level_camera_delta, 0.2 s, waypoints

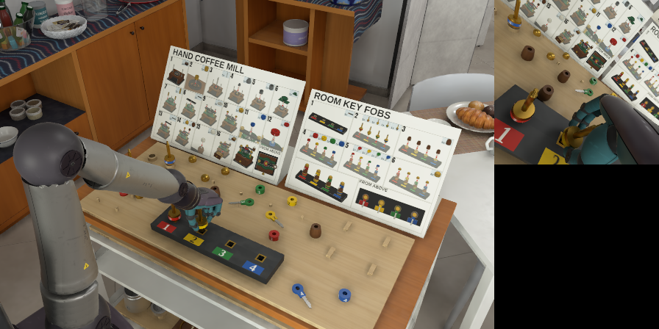R -130 890 912, 0 100 0, 54 0 84, 27, tips 15 23 124, 23 65 125, 6 64 125, -10 43 56, -22 42 51. Base. Camera 1783, -1 61 79, 100 1 0

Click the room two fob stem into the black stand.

R500506500500500500485t501518495i499489497m500492497r500500500l501499500 B500500500
